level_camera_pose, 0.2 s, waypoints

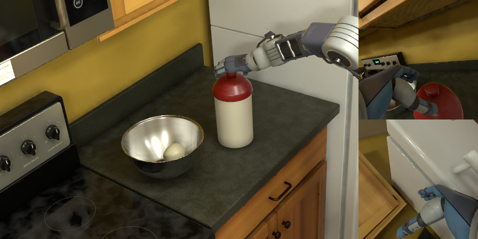R 455 628 1804, -97 -13 23, 24 -9 97, 81, tips 13 -10 103, 18 89 104, 3 90 105, -11 90 102. L 72 891 1663, -16 78 60, 98 20 0, 72, tips 13 4 104, 18 -82 105, 3 -81 105, -10 -82 102. Camera 1163, -6 53 84, 99 10 0
R614657701403487523524491597081t500500500i500500500m500500500r500500500 L518723666484578560598520500072t500500500i500500500m500500500r500500500

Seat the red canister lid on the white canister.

L519718659484578560598520500071t500499500m500499500r500501500
